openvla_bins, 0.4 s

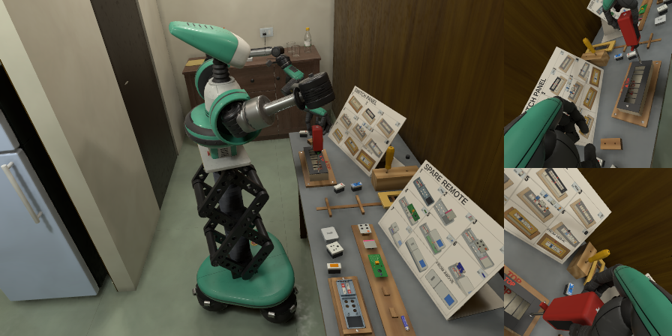R 280 -152 1484, 10 94 34, 99 -9 -6, 36, tips 19 18 124, 24 69 125, 6 68 125, -10 43 55, -22 42 51. L 216 -373 1765, 10 82 56, -77 -30 57, 7, tips 17 -31 106, 18 -63 108, 7 -43 74, -10 -40 66, -21 -39 60. Base. Camera 993, -10 -82 -56

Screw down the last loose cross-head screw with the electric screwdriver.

128 128 128 128 128 128 54 128 128 128 128 128 128 128 128 128 128 128 128 128 128 128 128 128 128 128 128 128 19 128 128 128 128 128 128 128 128 128 128 128 128 128 128 128 128 128 128
